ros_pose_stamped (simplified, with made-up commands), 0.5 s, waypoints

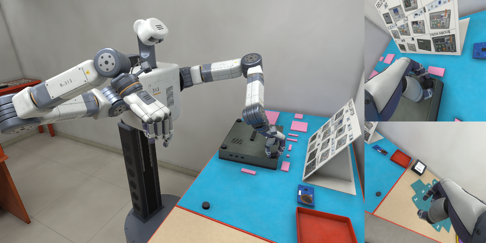R 460 -340 336, 0 0 -100, 98 18 0, 15, tips 15 25 125, 15 68 125, 6 43 74, -10 41 66, -22 39 60. L 583 195 69, 0 0 -100, -54 -84 0, 22, tips 15 -25 124, 23 -63 125, 6 -62 125, -10 -40 65, -22 -39 59. Base. Camera 867 -689 628, -61 67 -41, 75 66 -5
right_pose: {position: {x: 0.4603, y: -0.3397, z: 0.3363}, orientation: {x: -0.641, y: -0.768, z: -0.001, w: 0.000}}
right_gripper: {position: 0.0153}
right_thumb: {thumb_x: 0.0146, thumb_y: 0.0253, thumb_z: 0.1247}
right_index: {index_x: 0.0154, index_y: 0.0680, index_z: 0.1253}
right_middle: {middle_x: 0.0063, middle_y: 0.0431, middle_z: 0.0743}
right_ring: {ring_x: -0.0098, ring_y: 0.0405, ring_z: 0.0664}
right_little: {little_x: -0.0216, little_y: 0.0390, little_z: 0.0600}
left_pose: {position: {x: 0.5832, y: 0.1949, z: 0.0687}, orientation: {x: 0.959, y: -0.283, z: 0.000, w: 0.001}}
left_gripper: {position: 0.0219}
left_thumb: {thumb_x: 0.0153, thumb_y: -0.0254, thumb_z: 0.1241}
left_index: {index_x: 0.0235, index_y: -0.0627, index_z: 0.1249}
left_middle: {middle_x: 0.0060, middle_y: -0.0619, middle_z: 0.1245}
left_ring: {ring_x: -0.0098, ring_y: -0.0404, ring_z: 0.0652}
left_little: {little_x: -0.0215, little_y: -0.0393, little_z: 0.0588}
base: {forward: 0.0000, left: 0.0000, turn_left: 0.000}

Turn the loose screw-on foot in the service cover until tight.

right_pose: {position: {x: 0.4602, y: -0.3396, z: 0.3366}, orientation: {x: -0.641, y: -0.767, z: 0.000, w: 0.000}}
right_gripper: {position: 0.0152}
right_thumb: {thumb_x: 0.0147, thumb_y: 0.0258, thumb_z: 0.1248}
right_index: {index_x: 0.0150, index_y: 0.0677, index_z: 0.1255}
right_middle: {middle_x: 0.0063, middle_y: 0.0432, middle_z: 0.0745}
right_ring: {ring_x: -0.0098, ring_y: 0.0406, ring_z: 0.0665}
right_little: {little_x: -0.0214, little_y: 0.0390, little_z: 0.0595}
left_pose: {position: {x: 0.5837, y: 0.1933, z: 0.0687}, orientation: {x: 0.669, y: -0.743, z: -0.001, w: 0.004}}
left_gripper: {position: 0.0059}
left_thumb: {thumb_x: 0.0163, thumb_y: -0.0419, thumb_z: 0.1198}
left_index: {index_x: 0.0226, index_y: -0.0555, index_z: 0.1224}
left_middle: {middle_x: 0.0060, middle_y: -0.0556, middle_z: 0.1221}
left_ring: {ring_x: -0.0098, ring_y: -0.0404, ring_z: 0.0606}
left_little: {little_x: -0.0209, little_y: -0.0395, little_z: 0.0541}
